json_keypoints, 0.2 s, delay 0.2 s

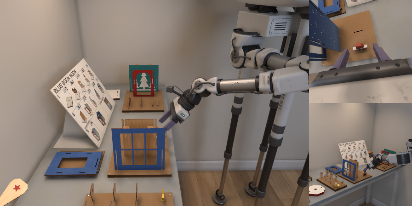R 644 82 78, 64 -17 -75, -26 -97 0, 72. Base. Camera 904 857 588, -25 -86 -45, -96 28 0
{"arm": {"points": [566.8, 102.6, 168.1, 655.4, 126.1, 78.1, 631.6, 37.3, 78.4]}, "base": [0.0, 0.0, 0.000]}

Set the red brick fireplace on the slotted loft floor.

{"arm": {"points": [560.8, 109.6, 158.0, 649.6, 132.8, 68.1, 625.5, 44.0, 68.4]}, "base": [0.0, 0.2, 0.000]}
